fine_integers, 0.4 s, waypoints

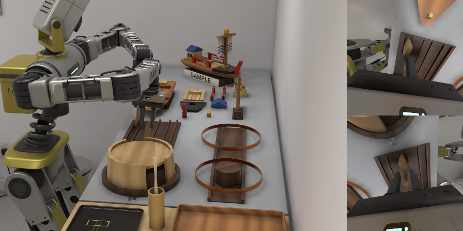R 346 68 98, -9 0 -100, -100 -2 9, 25. L 272 256 97, -9 -1 -100, 100 2 -9, 9. Base. Camera 705 -1605 811, -14 92 -37, 99 15 -1
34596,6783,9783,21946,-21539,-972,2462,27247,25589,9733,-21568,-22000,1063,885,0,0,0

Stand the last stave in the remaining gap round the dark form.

34574,6785,9820,21946,-21536,-978,0,27262,25568,9814,-21558,-21981,1053,0,-6,1,1
